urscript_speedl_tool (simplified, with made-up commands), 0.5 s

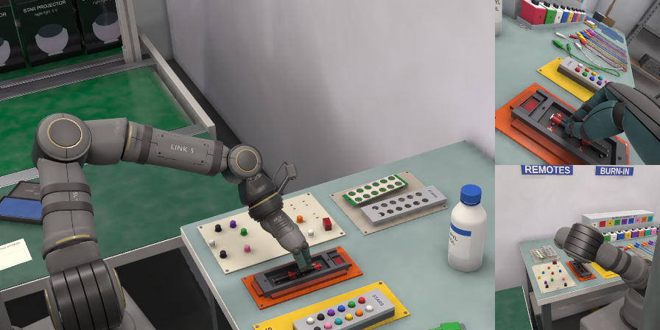R 32 942 1106, 28 95 10, 37 -1 -93, 0, tips 12 34 104, 15 41 105, 6 37 58. Base. Camera 965, -4 55 84, 100 8 0

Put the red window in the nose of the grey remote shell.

speedl(in_tool([0.089, -0.103, -0.022, -0.05, 0.01, 0.18]), a=5)
rq_move(199)
set_thumb([-0.001, -0.040, 0.003])
set_index([-0.003, 0.043, 0.003])
set_middle([0.000, 0.001, 0.004])
set_base([0.000, 0.000, 0.000])
